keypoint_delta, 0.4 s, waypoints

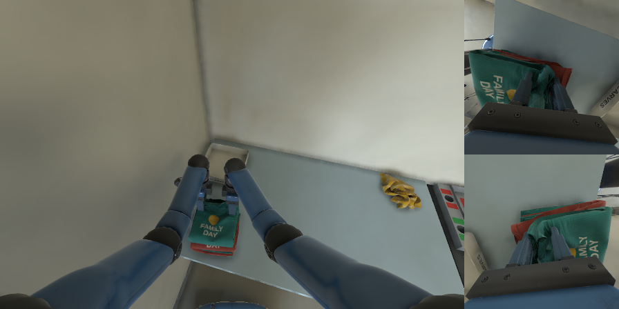R 4 839 410, -3 98 -22, -12 -22 -97, 37. L -130 840 428, -3 98 -22, 13 22 97, 37. Base. Head 0 50. Camera 980, 0 77 64, 100 0 0

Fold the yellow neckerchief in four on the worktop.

R504491526503498527503510525 L503491525505498532503510521 B500500500 E500500
